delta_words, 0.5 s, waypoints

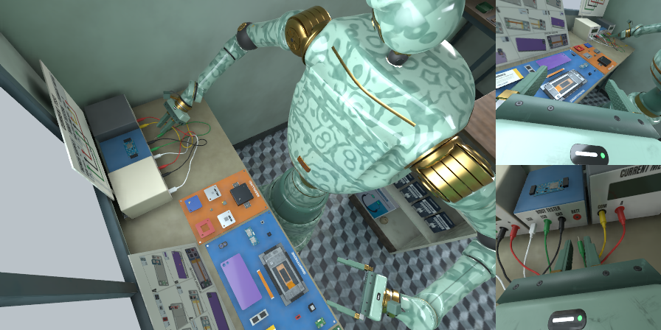R -294 911 607, -68 55 -48, -57 0 82, 22. L 309 785 22, -88 29 37, 38 -3 93, 110. Base. Camera 961, 6 90 44, 100 -7 0

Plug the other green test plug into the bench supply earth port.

R left 6 down 37 near 4 ccw 5 L right 0 B500500500
